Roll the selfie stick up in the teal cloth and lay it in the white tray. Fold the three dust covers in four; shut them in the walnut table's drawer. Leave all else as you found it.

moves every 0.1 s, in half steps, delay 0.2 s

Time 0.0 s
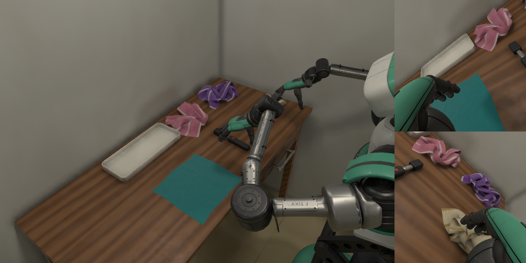C537 R596692548500600500416499554096t515488623i521606624m504606625r487607622l472604602e700656521 L533679468501600500584499446096t515512623i521394624m504394625r487393622l472396602e531653375

hold
Re498508499
Re496524495
Re492534493
R495498497500498500500t500504501i500496501m500496500r500496500l500497502e489530496 L498500495500502500500t500496501i500504501m500504500r500505500l500503502
R486502492500492500500t500510501i500490501m500490500r500490500l500493504e487516502 L492502486500506500500t500490501i500510501m500510500r500510500l500507504
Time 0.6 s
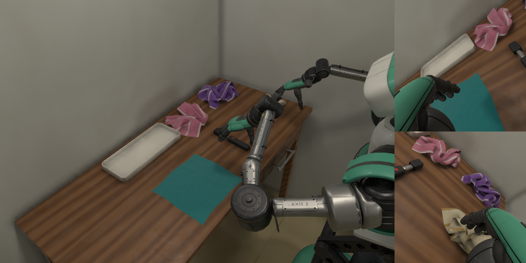C537 R596692548499600500416499554096t515488623i521606624m504606625r487607622l472604602e699658521 L533679468501600500584499446096t515512623i521394624m504394625r487393622l472396602e531654375

R475502488500484500500t500510501i500488501m500488500r500488500l500491504e482498511 L482504474500514500500t500490501i500512501m500512500r500512500l500509504
R462504481500476500500t500512500i500488500m500488500r500488500l501491504e477488517 L474508460500520500500t500488500i500512500m500512500r500512500l501509504
R453504478500470500500t500512500i500489500m500488500r500488500l501492503 L468510450500524500500t500488500i500511500m500512500r500512500l501508503
R450504479500468500500t500504500i500499500m500499500r500494500 L467512445500528500500t500488500i500511500m500512500r500512500l500509502
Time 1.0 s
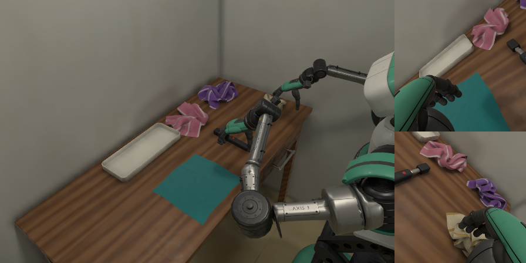C537 R592692546500600500412500547082t515498624i521594626m504595625r488596622l472596606e696662521 L530680464501600500580499440082t515502624i521406626m504405625r488404622l472404606e530654371

R448506478500466500500t501518500i500491500m500495500r500495500l500494501 L463512443502530501500t500487500i500511500m500512500r500512500l500513501
R447506475499466502500t500503500i500497500 L463514443502530501500t500488500i500511500m500512500r500511500l500512500
R446506474499466502500t500511500i500494500 L463512443500528500500t500492500i500503500m500502500r500505500l500505500
R446506474500466500500t499495500i500501500m500498500 L463512443500528500500t500502500i500501500m500501500r500501500l500502500
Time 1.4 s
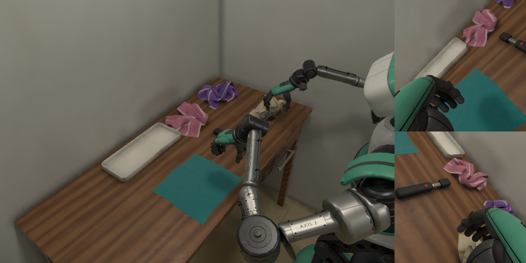C537 R581694541500600500403500523059t515512625i521585626m504588625r488586622l473588609e687664525 L523683453500600500565500424052t515487624i521420626m504420625r488420622l473418609e532654353

R447506475500468500500 L463512443500528500500t500499500i500502500m500502500r500502500l500502500
R447506475500468500500 L463514443500530500500t500489498i500508499m500505499r500502500
R447506475500466500500 L463516443500530500500t500499500i500501500m500501500r500501500
R447506475499466502500 L462520444500530500500t499500500i500499500m500501500r500501500
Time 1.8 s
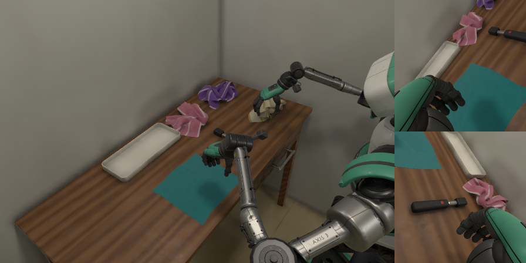C537 R569695536500600500400500499059t515511625i521584626m504585625r488585622l473587609e673671525 L515686440500600500547500412044t515483624i521424626m504424625r488424622l473422609e537653337

R449506476499468502500 L463522447500530500500i500498500
R448506478502468501500 L463526447500530500500t500501500
R448504478502466501500 L463530447499530502500
R449504476500466500500 L463530447499530502500
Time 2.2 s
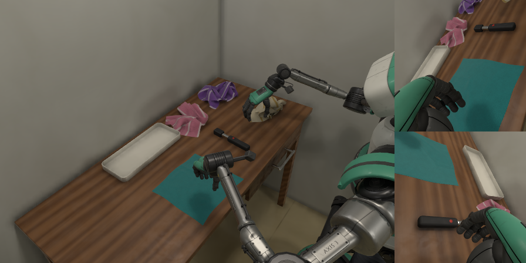C537 R557697531500600500404500473060t515509625i521584626m504585625r488585622l473587609e659674524 L506691428500600500526500404040t515480624i521426625m504426625r488425622l473423609e542650328

R449508476500468500500 L465528448500530500500e505492491
R448512478500468500500 L465528448500530500500e503496495
R453516482500468500500 L463528447499530502500
R458526485499468502500 L466530451500528500500
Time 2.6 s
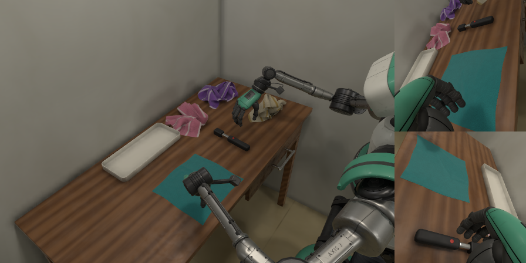C537 R546698526500600500413500450060t515509625i521584626m504585625r488585622l473587609e644674522 L498697417500600500504500400040t515481624i521426625m504426625r488425622l473423609e544650324

R465536489499470502500 L468526455500526500500
R473538494500474500500 L473522462499522502500
R481530496502480501500 L481514473499516502500
R489518499502488501500 L491508483500510500500
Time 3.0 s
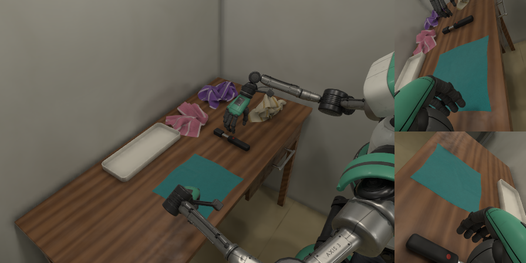C537 R537705523500600499428500431060t515509625i521584626m504585625r488585622l473587609e631672518 L491703406500600501484501401040t515481624i521426625m504426625r488425622l473423609e544651325

R496508500 L496502491
R499502502 L499500497497502501500
R502500501500500500500
L500500500500500500500
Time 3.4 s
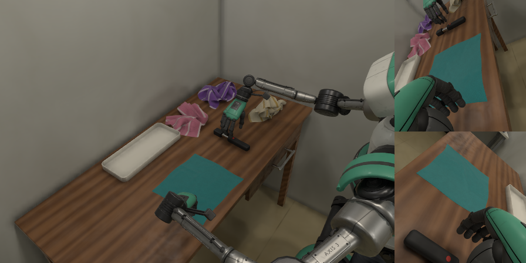C537 R535709523500600500433500426060t515509625i521584626m504585625r488585622l473587609e625670515 L489705403500600501478501403040t515481624i521426625m504426625r488425622l473423609e543652326

R500500500
hold
R500500500t500503500i500496500m500495500r500496500l500494500
R500506500t500504500r500495500
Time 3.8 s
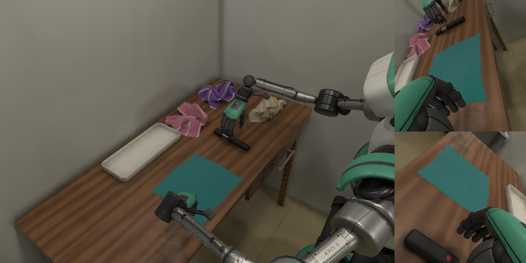C537 R535709523500600500433500426060t515509625i521584626m504585625r488585622l473587609e625670515 L489705403500600500477500403040t515481624i521426625m504426625r488425622l473423609e543653327

R500516500i500496500m500495500r500495500l500495500
R500524500t500504500i500496500m500496500r500496500
R499526502
R499530502t501505499i500497499
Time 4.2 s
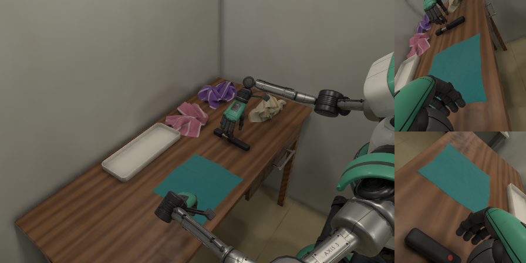C537 R535711523500600500433500426052t515513625i521580626m504580625r488580622l472580609e625671515 L489705403500600500477500403040t515481624i521426625m504426625r488425622l473423609e543652327

R500532500t500501500i500499500
R502532501t500501500
R502528501i500501500
R500524500
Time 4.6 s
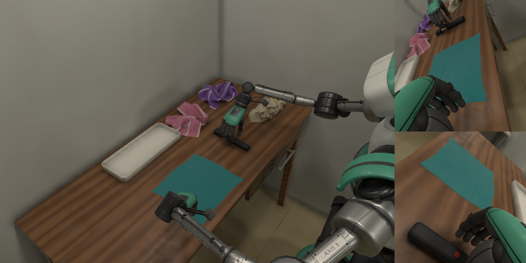C537 R535718523500600500433500426046t515517624i521577625m504577625r488578622l472580609e625672513 L489705403500600500477500403040t515481624i521426625m504426625r488425622l473423609e543652327

R500518500
R500510500
R500504500
hold
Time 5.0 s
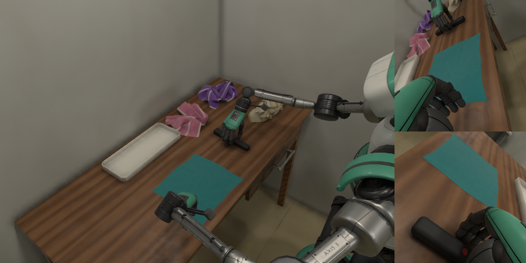C537 R535723523500600500433500426046t515516625i521577625m504577625r488578622l472580609e624674512 L489705403500600500477500403040t515481624i521426625m504426625r488425622l473423609e543652327

hold
Rt500502500i500499500m500498500r500498500l500497500
Rt500505500i500495500m500495500r500495500l500494500
Rt500505500m500495500r500495500l500494500
Rt500505500i500495500m500495500r500495500l500494500
Rt500505500i500496500m500495500r500495500l500495500
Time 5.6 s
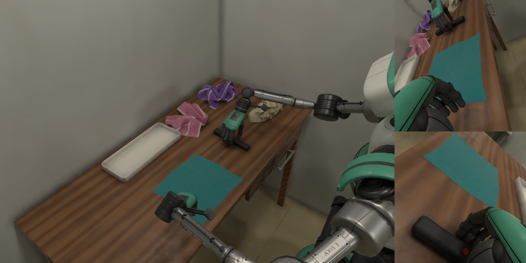C537 R535723523500600500433500426043t515518625i521576625m504575625r488576622l472577609e624674512 L489705403500600500477500403040t515481624i521426625m504426625r488425622l473423609e543652327

Rt500504500i500496500m500495500r500495500l500495500
Rt500505500i500496500m500495500r500495500l500495500
Rt500505500i500496500m500494500r500495500l500495500
Rt500500499i500496500m500499500r500495500l500495500
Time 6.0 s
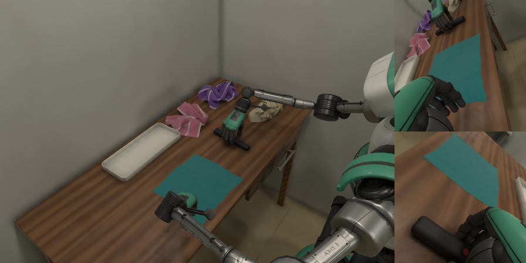C537 R535723523500600500433500426030t515524625i521570625m504569626r488570622l472570609e624674512 L489705403500600500477500403040t515481624i521426625m504426625r488425622l473423609e543652327

Rt500504499i500499500m500498499r500495500
Rt501514497i500496499m500497499r500498499
Rt501523494i500492498m500494498r500497499
Rt502526492i500490497m500494498
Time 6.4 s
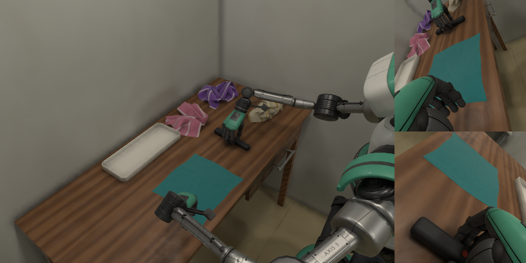C537 R535723523500600500433500426028t515524625i521567625m504566625r487565622l472564609e624674512 L489705403500600500477500403040t515481624i521426625m504426625r488425622l473423609e543653327

Rt501524492m500493497
Ri499488496m500492497l501498500
Ri499487496l500499500
hold
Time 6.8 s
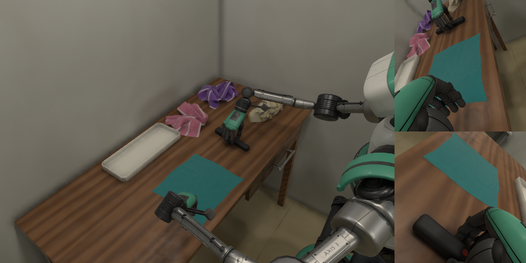C537 R535723523500600500433500426025t516527624i521567625m504566626r487565622l472564609e624674512 L489705403500600500477500403040t515481624i521426625m504426625r488425622l473423609e543652327

hold
hold
hold
R498484499t499523492r501497499l501499500
R497468496
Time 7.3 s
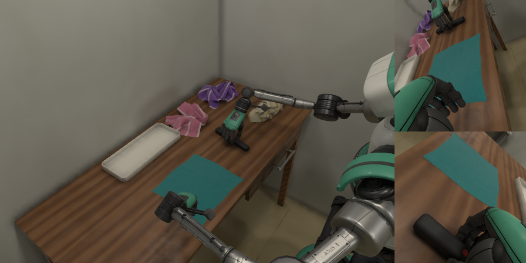C537 R535723523500600500433500426025t516527624i520567625m503566625r487565622l472563609e624674512 L489705403500600500477500403040t515481624i521426625m504426625r488425622l473423609e543652327

R496454491500504500500
R491450483500508500500
R486460472500514500500
R480476461500520500500
